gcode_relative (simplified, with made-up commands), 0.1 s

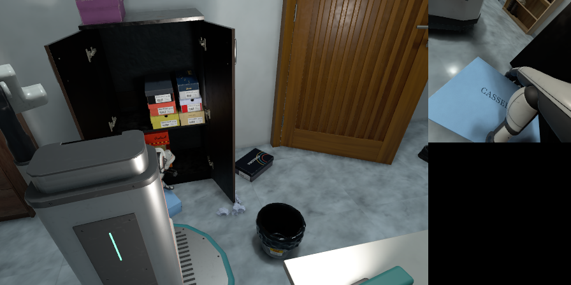R 678 -33 74, 2 -4 -100, -37 93 -5, 136, tips 21 -46 153, 30 169 163, 6 168 165, -18 167 163, -40 160 136. Base. Camera -599 -133 1315, 81 -19 -56, -26 -96 -5

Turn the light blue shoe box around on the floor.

G91 G1 X0.0 Y0.0 Z0.0 A0.0 B0.0 C0.0 S136.0
M100 (thumb) 0.0 6.5 3.8
M100 (index) -0.5 -4.2 1.6
M100 (middle) 0.0 -2.6 1.0
M100 (ring) 0.0 -2.8 1.3
